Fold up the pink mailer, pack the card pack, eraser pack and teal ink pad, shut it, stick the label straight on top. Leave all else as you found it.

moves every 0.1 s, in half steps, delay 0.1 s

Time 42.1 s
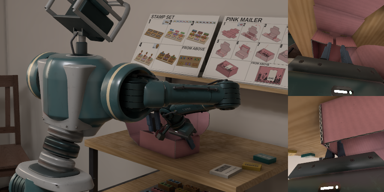C511 R550643698546579540435500576009e568575620 L513635732516598492575493566030e431576753

R505532497
R505548497
R505560497
R503552497
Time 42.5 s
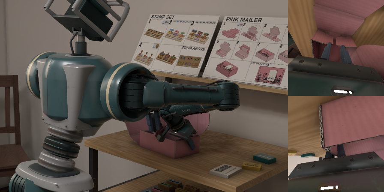C511 R550644698547578541435500576010e567576620 L513635732517598492575492566030e432576753

R503544497
R503528497
R504516499 L495526503
R504512499 L495526503
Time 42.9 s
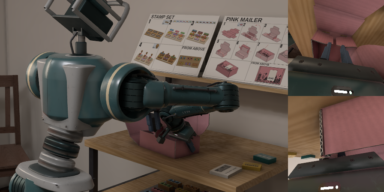C511 R550646698546579540435500576009e567576620 L513635732517598492575493566030e431576753

hold
hold
L464486505504480518515
L436450506509458529516
R505512497 L442442509506448524500
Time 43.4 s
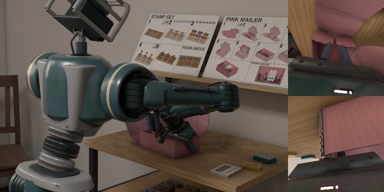C511 R550646698545580540434500575009e567576620 L508632733509599495568497573039e430572753

R505512497500502500500 L464454518501446513500
L480474520496444507500
L491486518493442502500e485486502
Re499500502 L495490517494440498500e482492504
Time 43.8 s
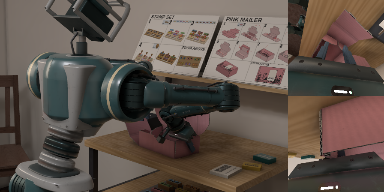C511 R550646698546580540435500576009e567577620 L501623736502600497533502594046e427568754

L497492520495442497500e481498503
L497496520492442498500
L498496522492442498500
L498494522493442496500
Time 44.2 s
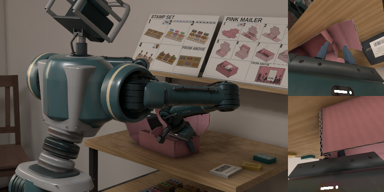C511 R550646698546580539435500576009e567576620 L500621740506600494489507599046e423568755

L496496522493442496500
L494498521492442498500
L491498527492446498500
L475498547495460497500e454496502
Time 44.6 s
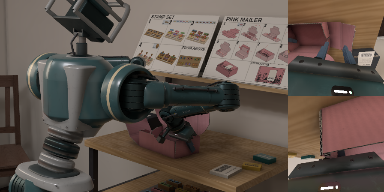C511 R550646698546580539435500576009e567576620 L499620745511599492449512585046e418569755

L455500569496478493500
L441510584494492490500
L435528582494498490500
L460564551496500491500
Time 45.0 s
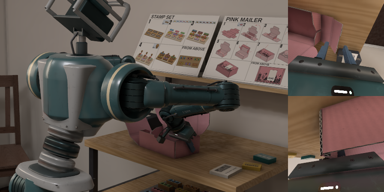C511 R550646698546580539435500576009e567576620 L488621760518598490437519575046e403571755

L489592518500502494500
L502570501
L502524499501500498500
hold
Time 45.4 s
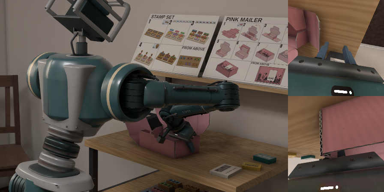C511 R550646698546580539435500576009e567576620 L485635764522597489439522576046e400576754

hold
L502502501
Le504494501
hold
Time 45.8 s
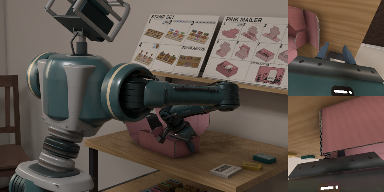C511 R550646698546580539435500576009e567576620 L485636764523597489439523576046e400576754

hold
hold
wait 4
L501500498
hold
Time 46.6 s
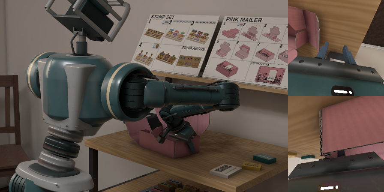C511 R550646698546580539435500576009e567576620 L485635764523597489439523576046e400575754

hold
hold
L521490476500500494500
L541478453497500487500
L550474443496502482500
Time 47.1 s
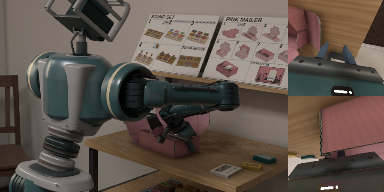C511 R550646698546580539435500576009e567576620 L488634760526596489439525576046e400576754

L550474445497502481504
L550476453496504474500
L549478463496506470500e496506499
L547490469496506468500e494508498
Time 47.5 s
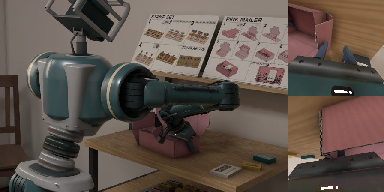C511 R550646698546580539435500576009e567576620 L499628749542590486446536576050e401577754

L547502469496506468500
L543514472501506473500
L540520473508502479497
L538522473510500486500
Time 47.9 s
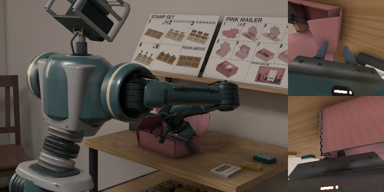C511 R550646698546580539435500576009e567576620 L508629743559579484459547578050e401580754

L536520472512498493495
L533518476517494498500
L526518480522488502494
L517522490528486505500
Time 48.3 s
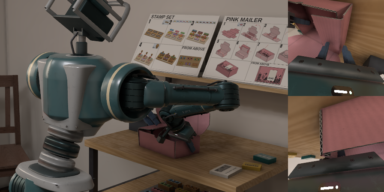C511 R550646698546580539435500576009e567576621 L515632737563577494459540582038e409583754

L508528502529484508495
L500536508529482510500
L498540508526482511497
L497536510522482510500e538512496
